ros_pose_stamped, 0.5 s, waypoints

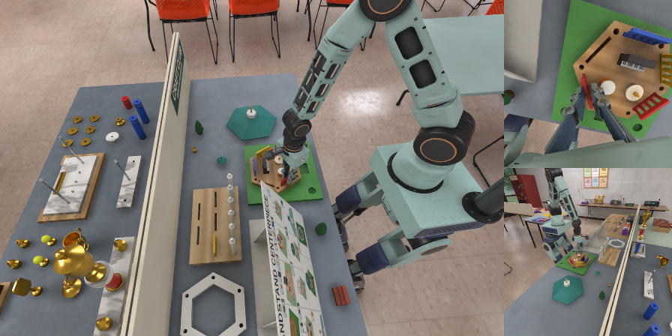R 347 -157 829, 0 0 -100, 45 -89 0, 15. Base. Camera 539 366 1659, -6 -57 -82, -99 14 -2
pose: {position: {x: 0.3474, y: -0.1568, z: 0.8295}, orientation: {x: 0.973, y: 0.230, z: -0.002, w: 0.001}}
gripper: {position: 0.0150}
base: {forward: 0.0000, left: 0.0000, turn_left: 0.000}

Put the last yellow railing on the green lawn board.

pose: {position: {x: 0.3474, y: -0.1569, z: 0.8443}, orientation: {x: 0.973, y: 0.230, z: -0.001, w: 0.001}}
